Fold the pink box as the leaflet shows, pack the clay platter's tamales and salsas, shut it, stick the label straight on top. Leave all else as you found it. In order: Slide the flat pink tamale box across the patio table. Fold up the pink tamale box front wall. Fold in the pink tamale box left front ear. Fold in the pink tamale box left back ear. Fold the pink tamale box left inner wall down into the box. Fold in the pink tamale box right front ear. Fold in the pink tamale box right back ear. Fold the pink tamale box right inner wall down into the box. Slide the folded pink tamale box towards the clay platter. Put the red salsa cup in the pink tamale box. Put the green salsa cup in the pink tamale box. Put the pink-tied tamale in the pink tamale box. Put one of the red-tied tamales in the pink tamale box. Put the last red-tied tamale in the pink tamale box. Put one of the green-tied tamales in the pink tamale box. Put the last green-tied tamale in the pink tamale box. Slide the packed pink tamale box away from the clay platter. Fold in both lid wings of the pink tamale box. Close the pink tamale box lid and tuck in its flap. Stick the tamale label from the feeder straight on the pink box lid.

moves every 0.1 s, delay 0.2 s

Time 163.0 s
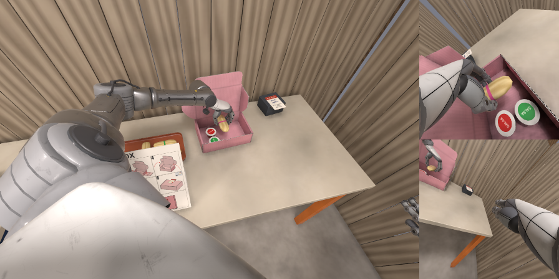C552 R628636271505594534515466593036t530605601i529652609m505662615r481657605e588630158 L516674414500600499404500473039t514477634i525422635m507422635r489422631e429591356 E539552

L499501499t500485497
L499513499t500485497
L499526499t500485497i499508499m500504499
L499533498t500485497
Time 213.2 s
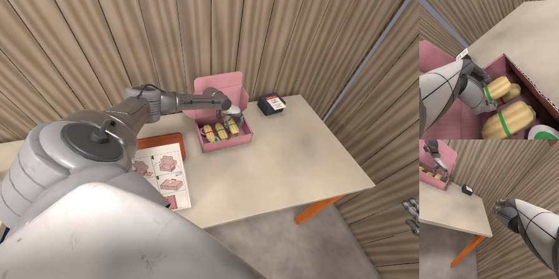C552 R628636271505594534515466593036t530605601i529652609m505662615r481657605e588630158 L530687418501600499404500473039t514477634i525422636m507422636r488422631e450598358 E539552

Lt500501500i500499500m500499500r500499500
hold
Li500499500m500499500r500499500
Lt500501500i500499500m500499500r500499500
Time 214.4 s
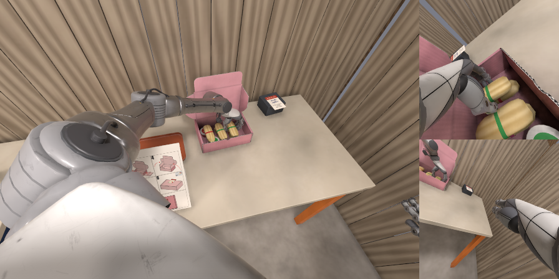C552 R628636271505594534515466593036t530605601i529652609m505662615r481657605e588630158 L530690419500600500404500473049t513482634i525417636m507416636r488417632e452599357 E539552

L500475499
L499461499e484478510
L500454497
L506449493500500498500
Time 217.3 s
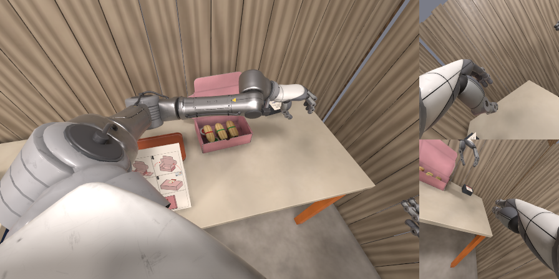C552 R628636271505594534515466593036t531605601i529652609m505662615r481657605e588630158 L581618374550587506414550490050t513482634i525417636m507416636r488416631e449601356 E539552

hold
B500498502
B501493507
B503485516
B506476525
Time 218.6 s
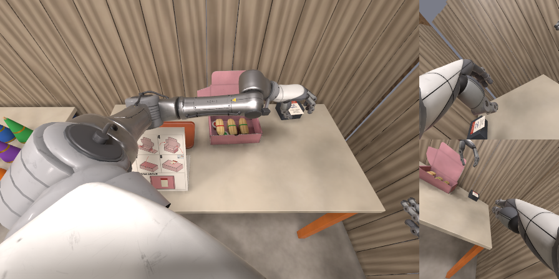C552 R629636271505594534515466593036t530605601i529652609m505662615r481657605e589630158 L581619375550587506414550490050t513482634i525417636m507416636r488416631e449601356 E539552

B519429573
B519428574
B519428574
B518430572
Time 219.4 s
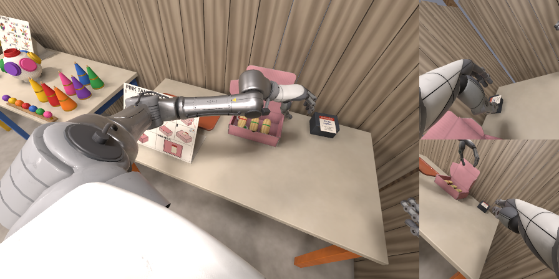C552 R628636272505594534515466593036t530605601i529652609m505662615r481657605e588630159 L581619375550587506414550490050t513482634i525417636m507416636r488416631e448601356 E539552

B512451550
B510458543
B508466535
B506474527
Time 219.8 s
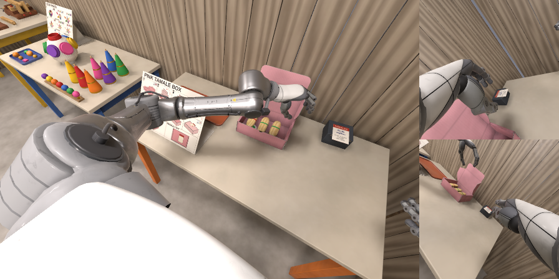C552 R628636272505594534515466593036t530605601i529652609m505662615r481657605e588630159 L581619375550587506414550490050t513482634i525417636m507416636r488416631e448601356 E539552

B504482518
B502490509
hold
hold
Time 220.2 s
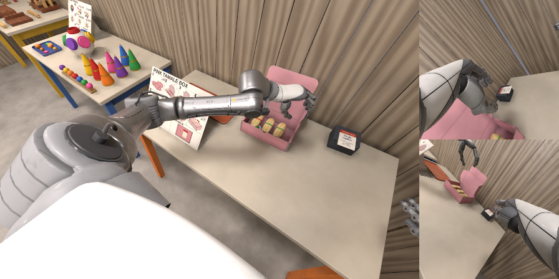C552 R628636272505594534515466593036t530605601i529652609m505662615r481657605e587630158 L581619375550587506414550490050t513482634i525417636m507416636r488416631e447601356 E539552

hold
hold
L500499499
hold
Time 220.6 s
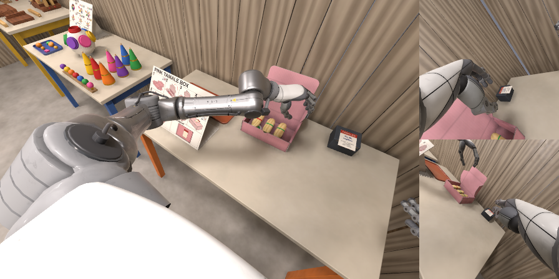C552 R629636271505594534515466593036t530605601i529652609m505662615r481657605e588630158 L581619374550587506414550490050t513482634i525417636m507416636r488416631e449601356 E539552

hold
hold
hold
R499501499 L499501499
R499505499e501506502 L499505499e502505500
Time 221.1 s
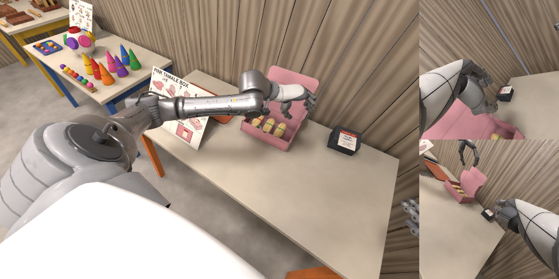C552 R628636271505594534515466593036t530605601i529652609m505662615r481657605e588630158 L581619374550587506414550490050t513482634i525417636m507416636r488416631e449601356 E539552

R499510499e502512502 L499510499e502511501
R499516500e502518502 L499516499e501517501
R500521500e501521502 L500520500e502520500
R500525500e499523501 L499525500e501523499
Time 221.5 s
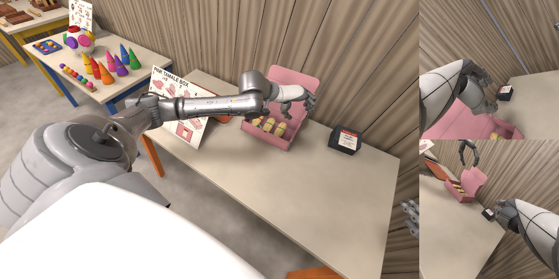C552 R628636271505594534515466593036t530605601i529652609m505662615r481657605e588631158 L581619374550587506414550490050t513482634i525417636m507416636r488416631e449602356 E539552

R499525499e499523501 L499525499e501523499
R498523499e500522501 L499523498e501523499
R499522499e501522501 L499521499e502522500
R499521499e501522502 L499521499e501522500
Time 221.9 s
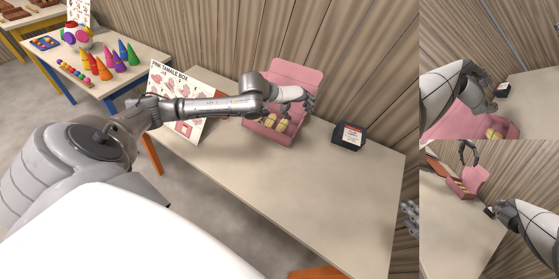C552 R629638271505594534515466593036t531605601i529652609m505662615r481657605e587632158 L581620374550587506414550490050t513482634i525417636m507416636r488416631e449603355 E539552

R499520499e502522502 L499520499e501521501
R499520500e502522502 L499520499e501521501
R499521500e502522502 L499521500e501521501
R499521499e501522502 L499522500e502522500
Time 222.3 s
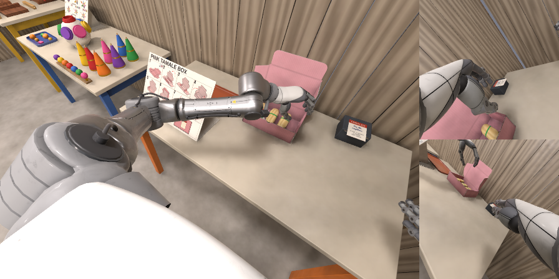C552 R628638271505594534515466593036t530605601i529652609m505662615r481657605e587632158 L581620374550587506414550490050t513482634i525417636m507416636r488416631e449603355 E539552

R499520499e501522501 L499520499e502521501
R499521499e501522501 L499521499e501522500
R499521500e501522502 L499521499e502521501
R500521499e501522502 L500520499e502521501
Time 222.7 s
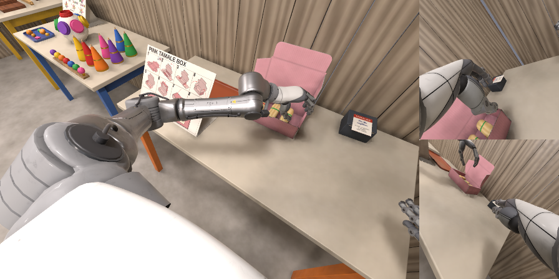C552 R628638271505594534515466593036t530605601i529652609m505662615r481657605e587631158 L581620374550587506414550490050t513482634i525417636m507416636r488416631e449602355 E539552

R500520499e502522502 L500519499e502521501
R499521499e502522501 L499521499e501522500
R499521500e501522501 L499521499e501522500
R499520500e501521502 L499520500e501521501
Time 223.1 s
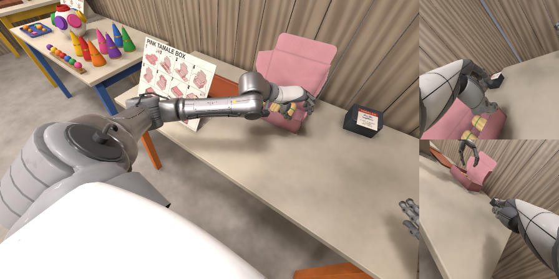C552 R629638271505594534515466593036t530605601i529652609m505662615r481657605e587632158 L581620374550587506414550490050t513482634i525417636m507416636r488416631e449603355 E539552

R499517500e503521502 L499517500e501519502
R499512499e504518502 L499512499e501515503
Re503511502 L499505499e501509502
R500501499
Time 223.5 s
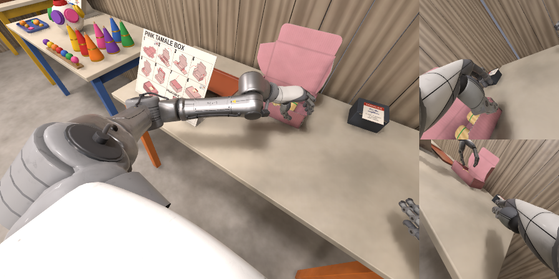C552 R628637271505594534515466593036t530605601i529652609m505662615r481657605e588630158 L581619374550587506414550490050t513482634i525417636m507416636r488416631e449601356 E539552

hold
hold
hold
hold
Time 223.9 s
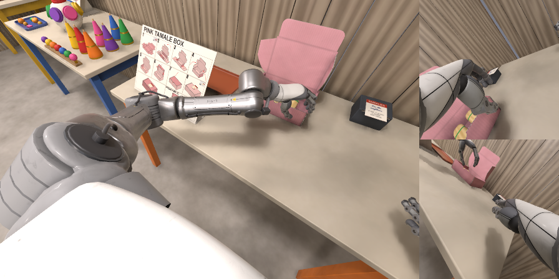C552 R629636271505594534515466593036t530605601i529652609m505662615r481657605e588630158 L581618374550587506414550490050t513482634i525417636m507416636r488416631e449601356 E539552

E489497
E464489
E430479
E399469
E380464
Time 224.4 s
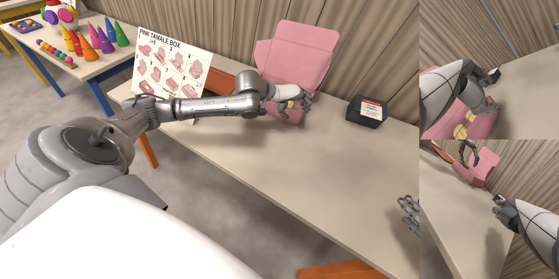C551 R625637280503594534508466594036t530605601i529652609m505662615r481657605e593631165 L571619380549587509415550484050t513482634i525417636m507416636r488416631e440601352 E535551

E380464
E400469
R499499499 E434480
hold
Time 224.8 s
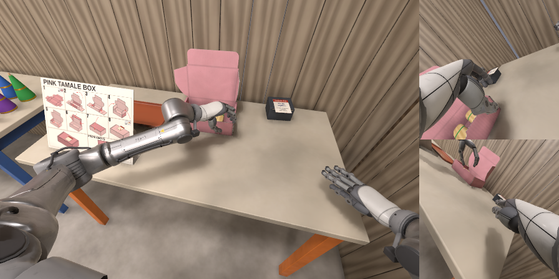C542 R590639330487594532465466587036t531605601i529652609m505662615r481657605e614634212 L496621393539587531432550447050t513482634i525417636m507416636r488416631e392604309 E508542

hold
hold
hold
hold
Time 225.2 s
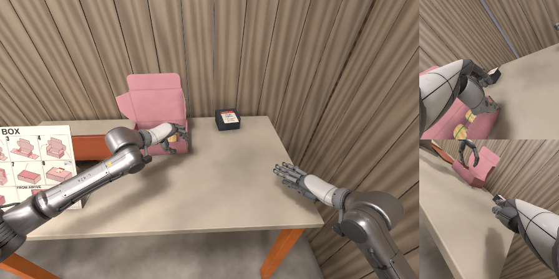C540 R572640343482594529450466580036t530605601i529652609m505662615r481657605e615635231 L468622390534587537441550436050t513482634i525417636m507416636r488416631e380605289 E498539

hold
R503493501501498500500 L497500505498492501500
R506486503501497501500 L495501511496484501500
R508483505502496501500 L494503514496481501500
R507483505502496501500 L494503514496480502500
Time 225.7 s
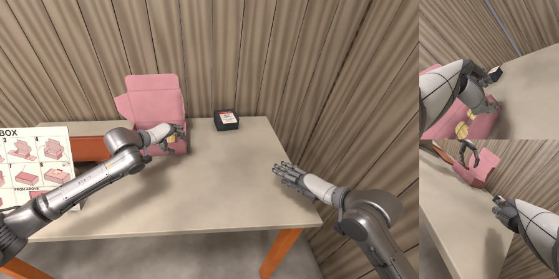C539 R573638344481594529449465578036t530605601i529652609m505662615r481657605e618633233 L467623392529588538448548429050t513482634i525417636m507416636r488416631e384609289 E498539

R507483504502496501500 L493502515496480502500
R506483504501496502500 L493502515495480502500
R507483504501496502500 L493502515495480502500
R507483504502496501500 L494501515496480503500
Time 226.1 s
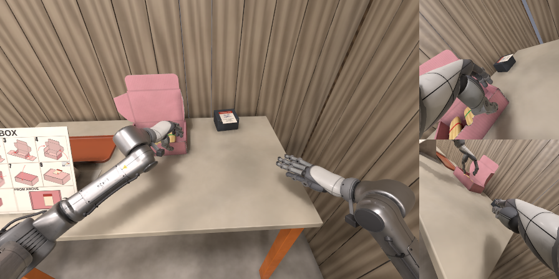C540 R575631346477593530445462574036t530605601i529652609m505662615r481657605e624628236 L463624399517591538469541414050t513482634i525417636m507416636r488416631e395617292 E498539

R507483504502496501500 L493501515496480503500
R506483504502496502500 L493502514496480502500
R506482504502496501500 L493502515496480502500
R506484504501496501500 L493502514496481502500
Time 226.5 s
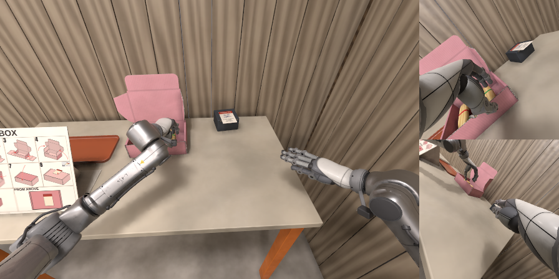C540 R578624348474591531441459570036t530605601i529652609m505662615r481657605e629622239 L460625405505594535493535406050t513482634i525417636m507416636r488416631e406618297 E498539

R504489502 L496500509497488502500
L498500502499495501500
hold
hold
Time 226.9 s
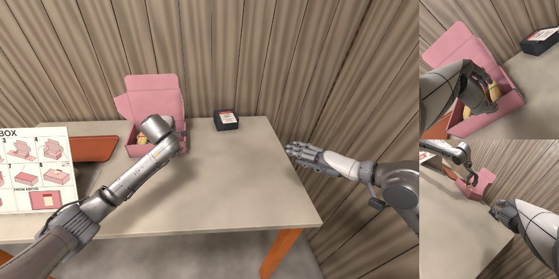C540 R580620349472591531439458567036t530605601i529652609m505662615r481657605e632619241 L458626409497595530510531405050t513482634i525417636m507416636r488416631e413618301 E498539

hold
hold
R499500500
hold
hold
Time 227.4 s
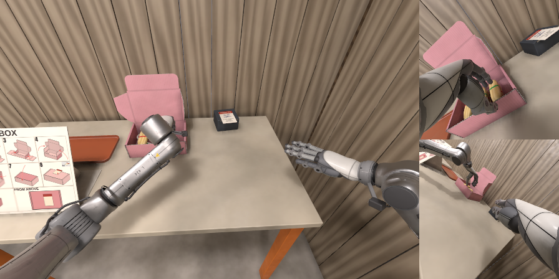C540 R580620349472591531439458568036t530605601i529652609m505662615r481657605e632619241 L458626409497595531510531405050t513482634i525417636m507416636r488416631e414618301 E498539

hold
L499505499t500498500i500502500m500501500r500502500
L499512499t500493499i499505499m500503499r500505500e499502498
L499515498t500499500i500502500r500501500
L499514498t500497500i500504500m500505500r500503500
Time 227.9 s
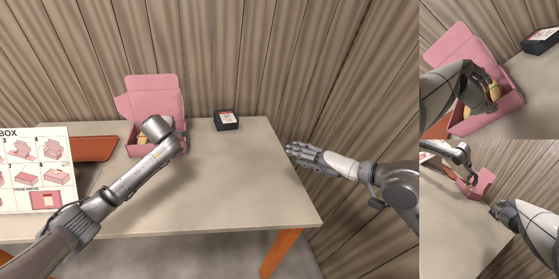C540 R580620349472591531439458568036t530605601i529652609m505662615r481657605e632619241 L458629409497595531510531405046t514480634i525419636m507417636r488418632e413618301 E498539

L499514498t500497500i500503500m500505500r500504500
L499515498i500505500m500505500r500505500
L499515498t501496500i500504500m500504500r500505500
L499514498i500505500m500505500r500505500
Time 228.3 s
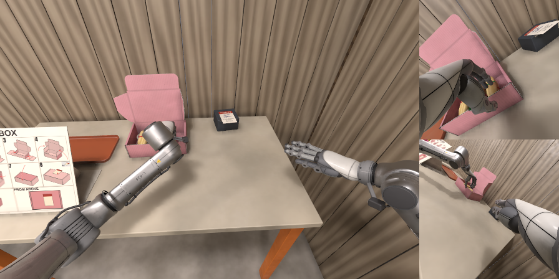C540 R580620349472591531439458568036t530605601i529652609m505662615r481657605e632619241 L458634408497595531510531405038t514477634i525423635m507423635r488422632e414621299 E498539

L499509500t500497500i500505500m500505500r500505500
L499503501t500497500i500505500m500505500r500506500
Lt501497500i500505500m500505500r500506500
L500498499t501497500i500505500m500505500r500506500
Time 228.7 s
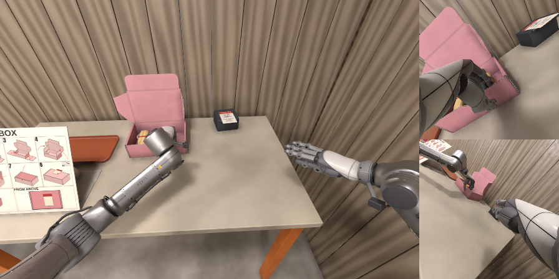C540 R580620349472591531439458568036t530605601i529652609m505662615r481657605e632619241 L458639409497595531510531405027t515473634i525429636m506429635r488429632e414622297 E498539

L505498496t501496500i500505500m500505500r500506500
L511499494i500505500m500505500r500506500
L516499492t501496500i500506500m500505500r500506500
L519499490t501496501i500506500m500505500r500503500
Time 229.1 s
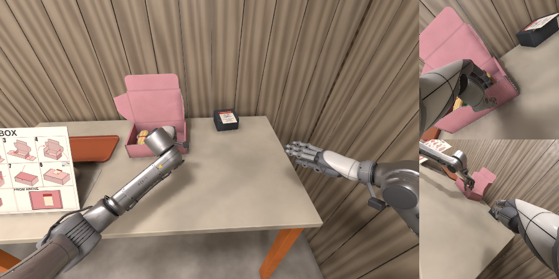C540 R580620349472591531439458568036t530605601i529652609m505662615r481657605e632619241 L459639408497595531510531405018t515469634i525435636m506435635r488436632e416622297 E498539

L526499485i500500499m500500499r500501499e513503500
Re497503502 L534499482500501500500t501496500
L540498480t501494500m500498500
L542498479500501500500t501494500
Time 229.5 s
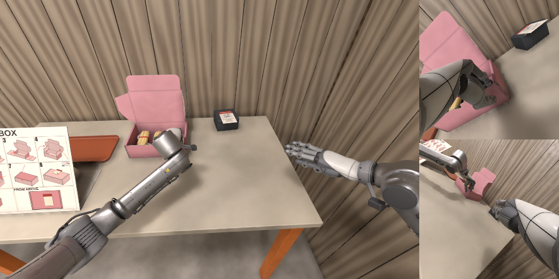C540 R580620349472591531439458568036t530605601i529652609m505662615r481657605e632620241 L469639403497595531510531405011t516465635i525439635m507438635r488437632e421625297 E498539

L541499479t501495500i500499500
L540499480500501500500t501494500e519499504
L541499480t501495500i500499501e510491512
L541499480t500495498i500502499m500502499e508487515
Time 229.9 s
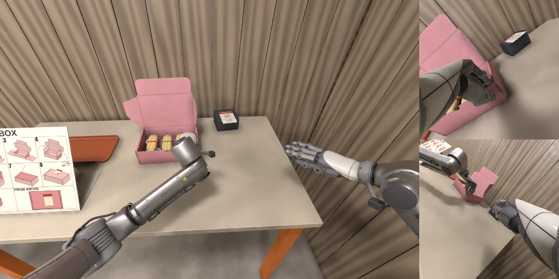C540 R580620349472591531439458568036t530605601i529652609m505662615r481657605e631620241 L485639396497595531509531405006t517459635i525436635m507436636r488436632e430627297 E498539

L540499480499501500500t501488495i499507498m500505498r500503499e516492511
L540499480499502500500t502481491i499512496m500507497r500504499e524498504
L540499480t502480490i499513495m499507497r500504498e529501501
L541499479t502481491m499507497e530501499
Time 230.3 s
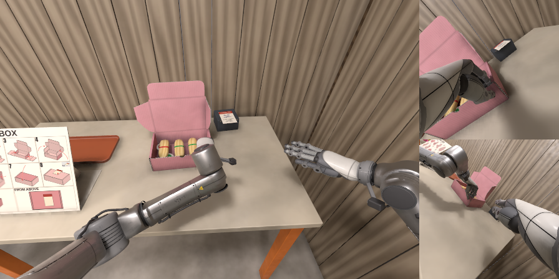C540 R579620349472591531439458568036t530605601i529652609m505662615r481657605e631620241 L504639387497595531507531405000t518452633i524437635m507438635r488438631e436624301 E498539

L540499479500501500500t501481491i498513495
L538499480t501481491
L531499484t501481491
L523498488500501500500t501481491
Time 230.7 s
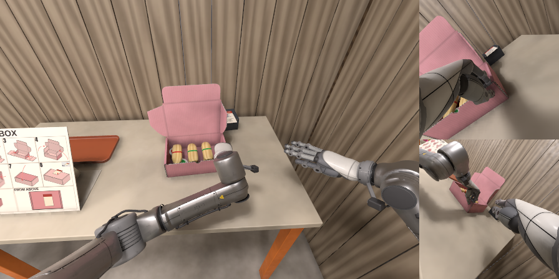C540 R579620350472591531439458568036t530605601i529652609m505662615r481657605e631620241 L519639380498595531507531405000t518452633i524438635m506438635r488438631e448625300 E498539

L517498491t501482491
L514499493t501486494i499509497m500505498r500501500
L509499495t500495498i500503499m500502499
Lt500501500i500499500m500499500r500499500
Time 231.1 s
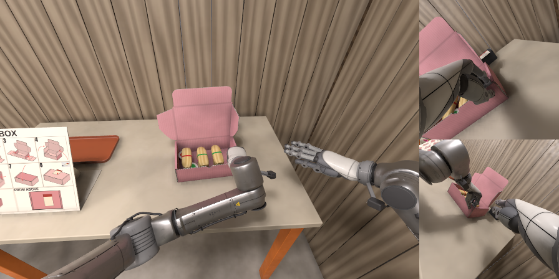C540 R579620350472591531439458568036t530605601i529652609m505662615r481657605e631620241 L528639376498595531506531405000t518452632i524437635m506439635r488439631e455624299 E498539

hold
Lt500501500i500499500m500499500r500499500
Lm500499500r500498500
Lt500503500i500497500m500497500r500497500
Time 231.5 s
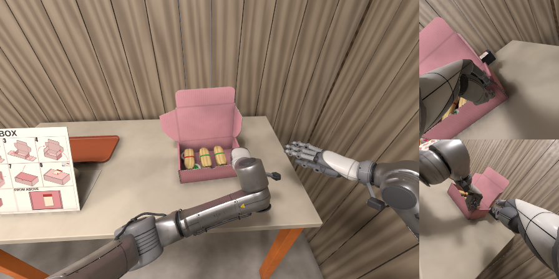C540 R579620350472591531439458568036t530605601i529652609m505662615r481657605e631620241 L530639375498595531506531405001t518454633i524436635m506437635r488438631e455624299 E498539

Lt498510501i500492500m500494500r500493500
Lt497515501i501486500m500490500r500490500
Lt498514501i501485500
Lt498509501i502488500m500496500
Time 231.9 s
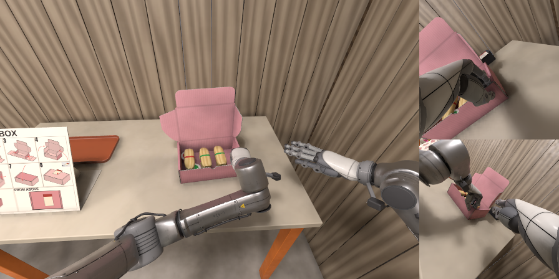C540 R579620350472591531439458568036t530605601i529652609m505662615r481657605e631620241 L530639375498595531506531405017t516463634i524429635m506430635r488430631e455624299 E498539

Lt499505500i502492500
hold
hold
Li500499500
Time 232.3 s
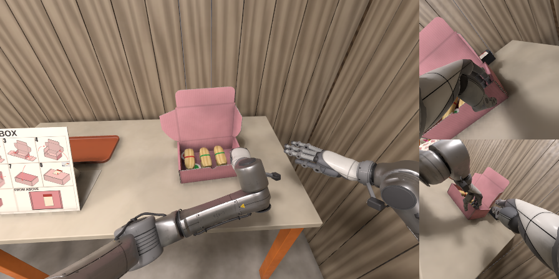C540 R579620350472591531439458568036t530605601i529652609m505662615r481657605e631620241 L530639375498595531506531405033t515472634i525418635m506426635r488426631e455624299 E498539

Li500501500
Li500502501
Li500502501
Li500503501
Li500503500
L498494498i500503500
L496486498i500503500e498495506
L494477498
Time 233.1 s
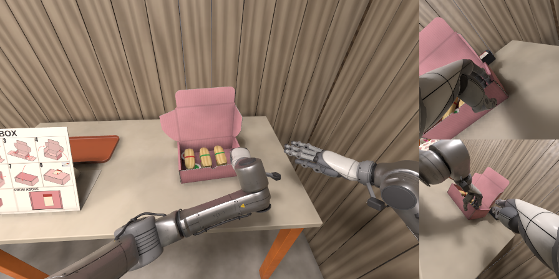C540 R579620350472591531439458568036t530605601i529652609m505662615r481657605e631620241 L530639375498595531506531405032t515472634i525421636m506426635r488426631e455624299 E498539

L493470499500501500500
L484470497500503500500i500501499
L469476495501506500500i500502499
L455485493501509500500i500502500e451504501
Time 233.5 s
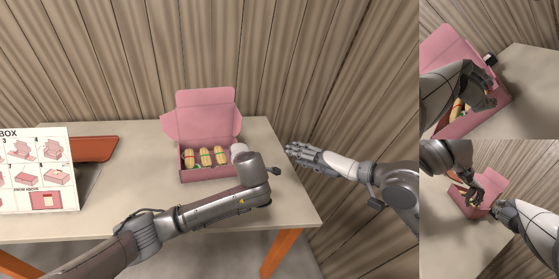C540 R579620350472591531439458568036t530605601i529652609m505662615r481657605e631620241 L528629375499595531504531405031t515472634i525423636m506426635r488426631e453622302 E498539

L448491493501511500500e437501500
L446495492501512500500i500501500e434500495
L446495491501512500500i500501500e436501488
L447495491501512500500e438499483
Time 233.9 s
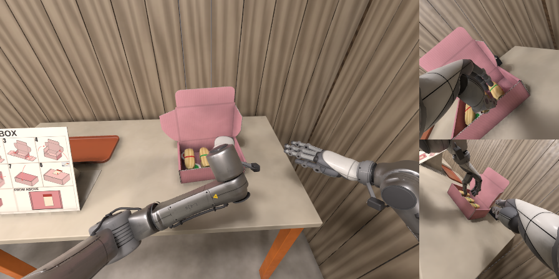C540 R579620350472591531439458567036t530605601i529652609m505662615r481657605e631620241 L510624372503594533492533406030t515472634i525426636m506426635r488426631e429623301 E498539

L446495492501511499500e437495480
L446496492501511499500
L446496492501512500500
L446495492501512500500
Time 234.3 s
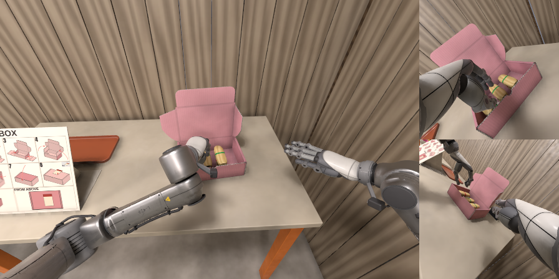C540 R579620350472591531439458567036t530605601i529652609m505662615r481657605e631620241 L489622369509594533477535409030t515472634i525426635m506426635r488426631e404622292 E498539

L446495492501512499500
L446495492501512499500e439469466
L446495492501511499500
L459496494501508499500
